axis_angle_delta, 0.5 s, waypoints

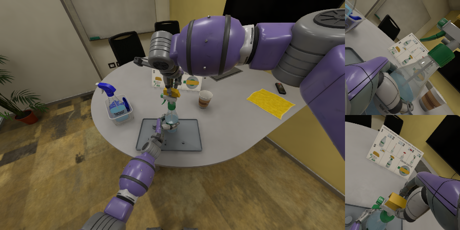R 574 5 285, 1 0 -100, 94 -34 1, 19, tips 15 30 124, 24 64 126, 6 64 125, -10 42 56. L 577 -6 84, 55 -82 -14, -83 -56 0, 61, tips 15 -11 124, 21 -89 127, 4 -86 125, -13 -88 121. Base. Head 0 48. Camera 154 0 590, 67 0 -74, 0 -100 0

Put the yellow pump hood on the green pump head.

right position: 0.0 -0.1 -2.0; rotation: 0.67 -0.74 0.02 0.4; gripper: 0.4; thumb: 0.2 2.0 -0.6; index: -0.2 -1.2 -0.3; middle: 0.0 -1.0 -0.4; ring: 0.0 0.1 -0.1
left position: 0.0 0.0 0.0; rotation: 0.53 0.85 -0.01 0.2; gripper: 4.6; thumb: 0.4 -4.9 -1.6; index: 0.0 2.1 0.0; middle: 0.0 2.0 -0.4; ring: 0.1 0.7 -0.1
base: 0.0 0.0 0.0
